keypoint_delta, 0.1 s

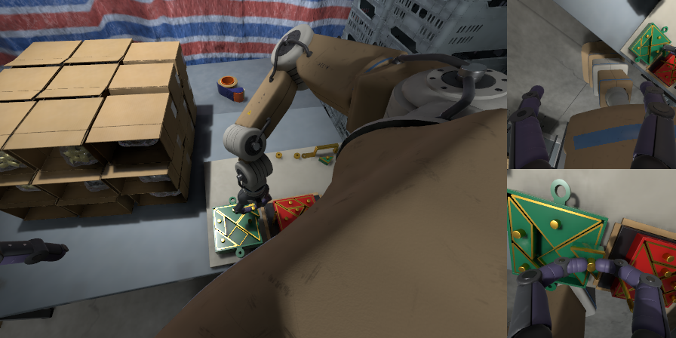R 0 624 261, -1 100 0, 92 1 39, 7, tips 0 -13 129, 0 12 130. L -263 227 -8, 0 100 0, 67 0 74, 126, tips 0 75 146, 0 -74 147. Base. Head -48 56. Camera 730, 0 83 56, 100 0 0

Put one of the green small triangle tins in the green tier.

R490500449513501496490501504t500506497i500491495 L500500500499500500499501500
